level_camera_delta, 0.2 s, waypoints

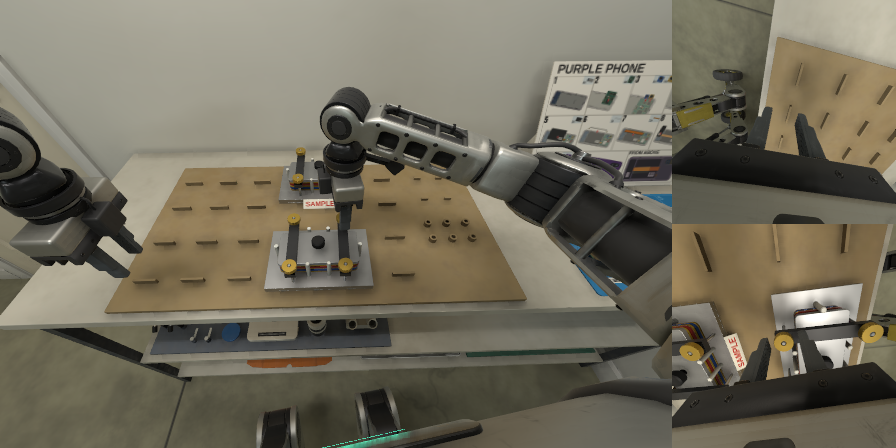R 14 384 346, 0 100 0, 14 0 -99, 39. L -332 340 214, 0 100 1, -3 -1 100, 33. Base. Head -10 50. Camera 473, 0 77 64, 100 0 0

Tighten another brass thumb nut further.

R500493500500471500500 B500500500
